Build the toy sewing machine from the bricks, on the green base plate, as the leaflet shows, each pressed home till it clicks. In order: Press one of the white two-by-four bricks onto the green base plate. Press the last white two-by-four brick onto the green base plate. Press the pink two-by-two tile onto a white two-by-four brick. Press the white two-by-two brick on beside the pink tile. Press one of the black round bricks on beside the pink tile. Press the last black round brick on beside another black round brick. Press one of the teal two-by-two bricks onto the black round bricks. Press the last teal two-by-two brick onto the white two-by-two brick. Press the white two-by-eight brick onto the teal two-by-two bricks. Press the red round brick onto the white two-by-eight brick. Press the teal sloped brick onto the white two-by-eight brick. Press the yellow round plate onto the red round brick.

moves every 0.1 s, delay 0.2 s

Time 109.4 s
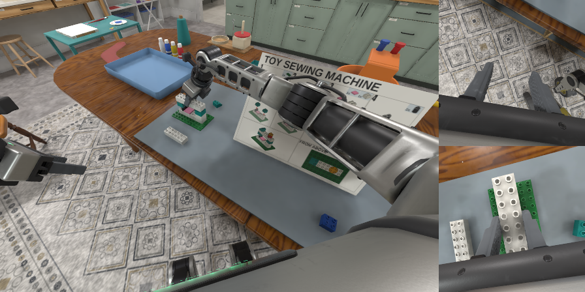C552 R471601382459587528557500582031e545555315 L414585298516590540593500463054e372534212 E486552

R501518499
R501518499
R501515499
R501508499
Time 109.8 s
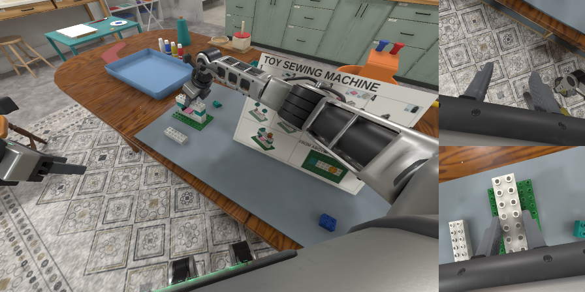C552 R471602382458586529557500582031e545555315 L414585298516590540593500463054e372534213 E486552

R501502500499500499500
R501501500
hold
R500501499
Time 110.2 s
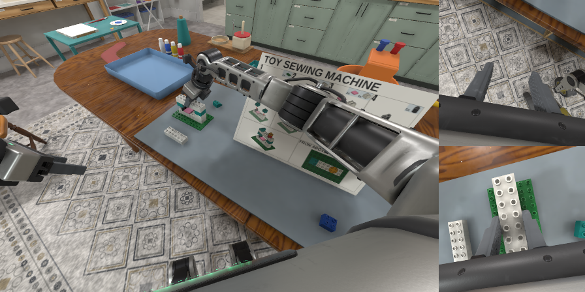C552 R471602382458586529557500582031e545555315 L414585298516590540593500463054e372534212 E486552

hold
R500501499499500499514
hold
hold
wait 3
